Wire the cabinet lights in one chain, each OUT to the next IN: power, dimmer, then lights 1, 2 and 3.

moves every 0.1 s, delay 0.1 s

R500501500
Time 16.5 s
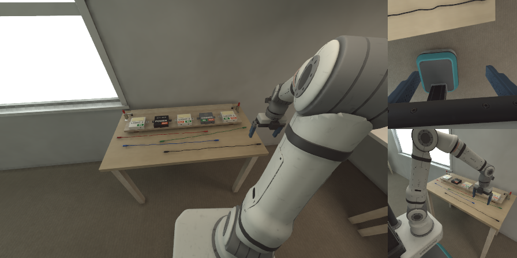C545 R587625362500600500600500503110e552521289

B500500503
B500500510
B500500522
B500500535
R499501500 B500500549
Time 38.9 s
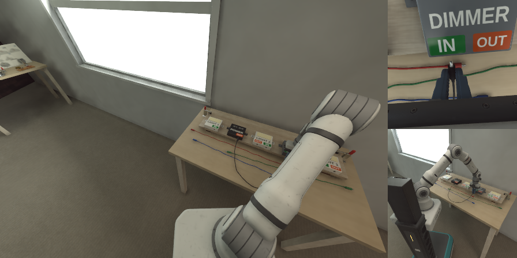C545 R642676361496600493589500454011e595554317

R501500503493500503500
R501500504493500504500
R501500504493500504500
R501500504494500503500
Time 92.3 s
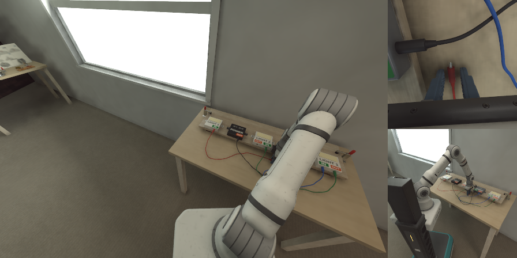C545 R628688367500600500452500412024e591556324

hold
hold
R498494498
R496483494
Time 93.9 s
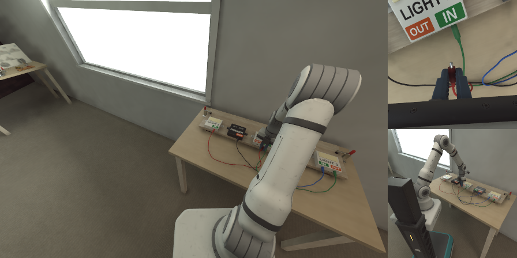C545 R603665372501600499577499436011e571539318

R503524523500489500500
R506516519
R505508511
hold
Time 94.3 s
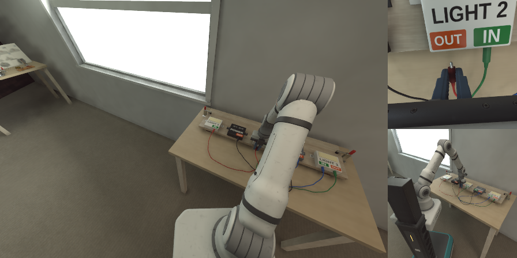C545 R602675381500600499589499454011e573547327

hold
R500500500
hold
R501501501
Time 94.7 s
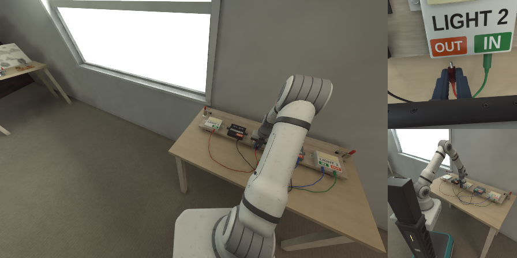C545 R602676382501600500589499454011e573548328

R501501502
R502501503
R502500503
R502500504
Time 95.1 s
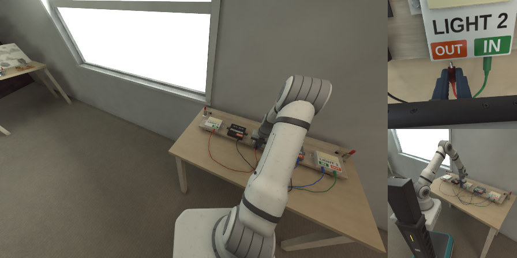C545 R603676383501600500589499454011e573549328

R502501505
R503501505
R503501505
R503501505
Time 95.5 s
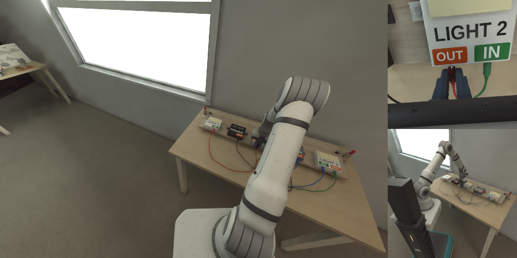C545 R604676385500600499589499454011e574550329

R504501506
R504501507501500500500
R505501508
R505501510
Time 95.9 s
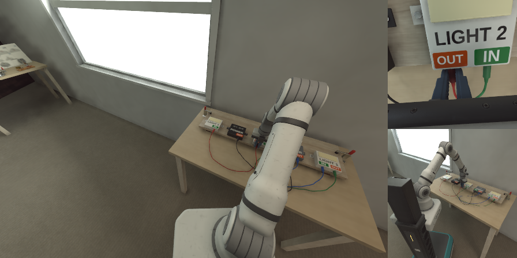C544 R605676387500600499589500454011e575551330

R505501510
R506501511
R507501513
R501501502502500499500
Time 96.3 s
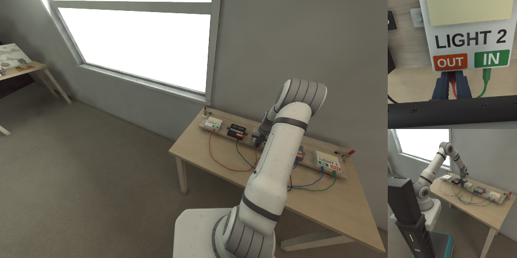C544 R605676388499600497589500454011e575552332

hold
hold
hold
hold
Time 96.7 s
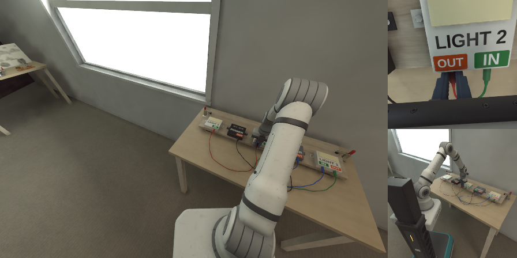C545 R605676387500600499589500454011e575552330

hold
R500500500
R500500500501500499514
R500500499
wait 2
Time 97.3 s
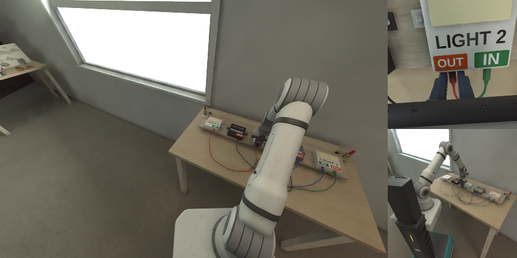C545 R605676387500600500589499454020e574551330

R500500500
R499491498
R497480495
R493470486
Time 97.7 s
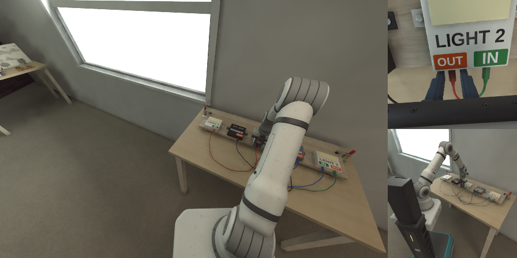C545 R605674387501600500589499454025e574550329

R489465479500500500540
R488468477500500501540
R489474480500500501540
R492483486499501500540
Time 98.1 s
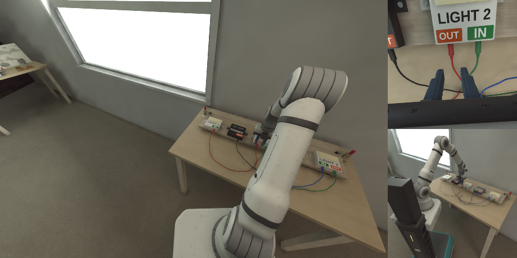C544 R601660379500600500589500454031e569539319

R495489490499501500540
R498495495500500500540
R500500498500500500540
R500501500500500500540
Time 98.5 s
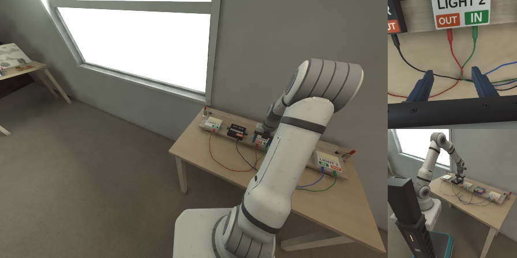C545 R598654374500600500589500454067e566534313

R500501501500500500533
hold
hold
hold
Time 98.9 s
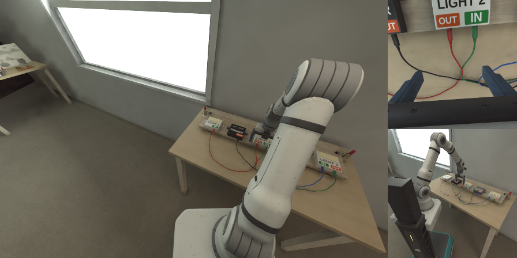C545 R598654374500600500589500454103e566534313

hold
hold
hold
hold
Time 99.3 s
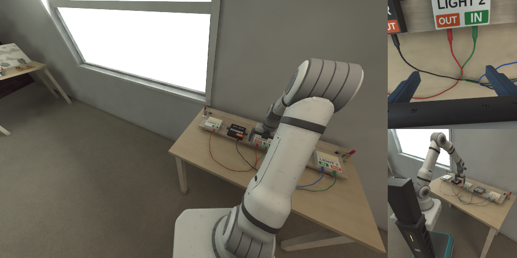C545 R598654375500600500589500454109e566534313

hold
hold
hold
hold
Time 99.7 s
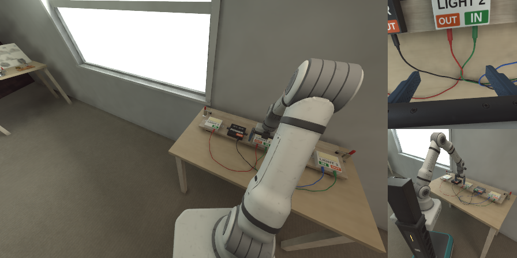C545 R598654375500600500589500454109e566534313

done
